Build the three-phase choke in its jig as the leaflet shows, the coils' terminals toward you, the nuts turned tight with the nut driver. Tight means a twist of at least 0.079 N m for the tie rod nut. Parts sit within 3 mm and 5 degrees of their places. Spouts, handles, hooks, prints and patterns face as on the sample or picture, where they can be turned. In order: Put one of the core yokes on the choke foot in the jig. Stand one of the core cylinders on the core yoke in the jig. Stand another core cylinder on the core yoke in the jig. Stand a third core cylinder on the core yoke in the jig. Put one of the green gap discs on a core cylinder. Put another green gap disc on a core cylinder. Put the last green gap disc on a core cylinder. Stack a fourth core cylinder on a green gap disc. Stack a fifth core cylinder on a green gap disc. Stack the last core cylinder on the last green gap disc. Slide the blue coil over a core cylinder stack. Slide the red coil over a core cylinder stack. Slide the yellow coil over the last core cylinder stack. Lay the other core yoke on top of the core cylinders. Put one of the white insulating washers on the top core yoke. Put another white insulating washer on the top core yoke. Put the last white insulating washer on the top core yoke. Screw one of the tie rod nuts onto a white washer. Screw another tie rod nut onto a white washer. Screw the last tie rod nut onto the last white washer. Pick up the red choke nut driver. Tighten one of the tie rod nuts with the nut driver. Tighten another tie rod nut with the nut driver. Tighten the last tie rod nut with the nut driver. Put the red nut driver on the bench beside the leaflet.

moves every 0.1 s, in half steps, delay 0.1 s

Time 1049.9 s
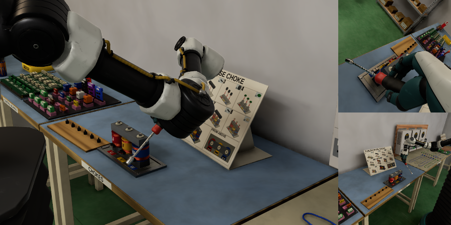C520 R494614555493600505411491545024t515531624i524571625m506569625r490543556l478542551e503575468

R472460506515470480500
R472462506515470480500
R472462506518470481500
R470462507519470483500
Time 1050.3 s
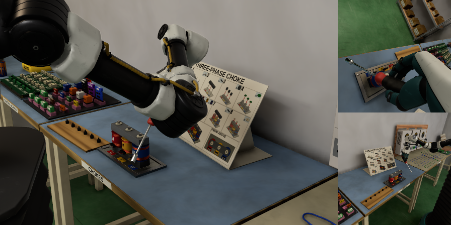C520 R489607558506598516403502523024t515531624i524571625m506569625r490543556l478542551e500576471

R470462507517468484500
R472464506517468484500
R472466506519468485500
R474468505520468486500
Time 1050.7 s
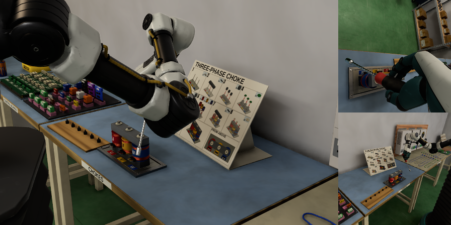C520 R484601560512595529401512504024t515531624i524571625m506569625r490543556l478542551e497577473

R474470505521468488500
R474472505520468491500
R476474504520468491500
R476476504520468491500
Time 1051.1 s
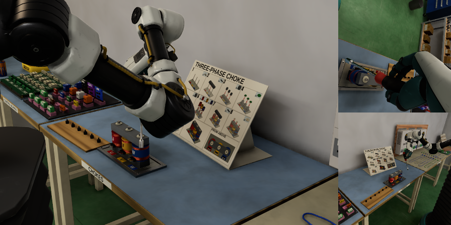C520 R479595562512588546404521484024t515531624i524571625m506569625r490543556l478542551e495578475

R477480504523468492500
R479484503522468495500
R482488504522468495500
R482490504522466495500
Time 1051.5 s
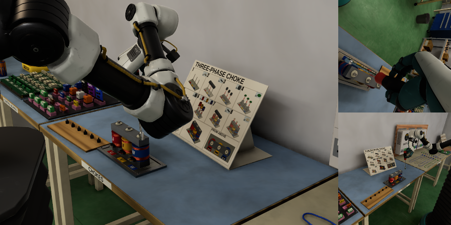C520 R474591564504579561411531466024t515531624i524571625m506569625r490543556l478542551e495579475

R484494503523466496500
R486496502521466497500
R488500503519470498500
R490502502515474500500
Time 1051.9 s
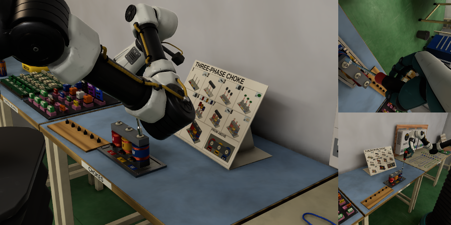C520 R470590565488567573424541450024t515531624i524571625m506569625r490543556l478542551e496579473

R496500500509484500500
R497498497
hold
hold
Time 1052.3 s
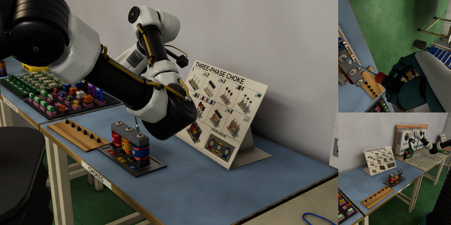C520 R469591566480563575429544445024t515531624i524571625m506569625r490543556l478542551e497578473

R500496504497502499500
R501496511495502498500
R501498511
R498500505497500499500
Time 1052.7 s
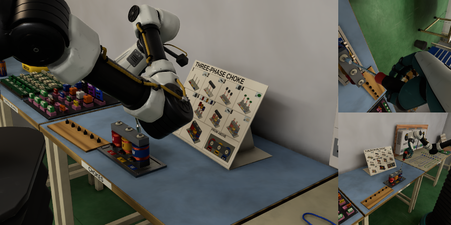C520 R470591568481565574429543444024t515531624i524571625m506569625r490543556l478542551e494579476

hold
hold
hold
hold
R499498498
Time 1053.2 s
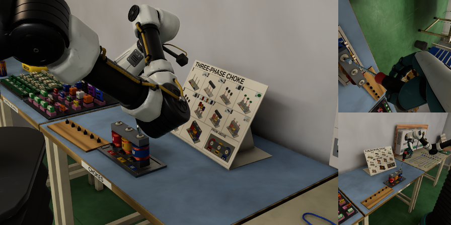C520 R470591568481565573429542444024t515531624i524571625m506569625r490543556l478542551e493579476

R499500498500502500500
R499502498
R497500499500500500500
R497500497
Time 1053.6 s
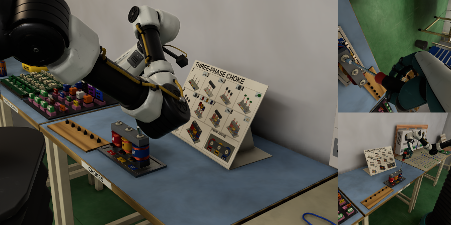C520 R470592568482566573428542445024t515531624i524571625m506569625r490543556l478542551e493579476

hold
R498496496
Rt502524491i498488497m500485494
R499496498
